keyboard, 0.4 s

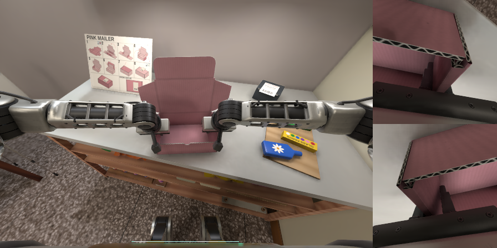R 110 424 336, -4 90 42, -100 -2 -4, 22. L -119 434 330, -2 91 41, -100 0 -4, 9. Base. Head 0 49. Camera 457, 0 75 66, 100 0 0

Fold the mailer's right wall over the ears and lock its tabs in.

R> f2 x12 L> x9
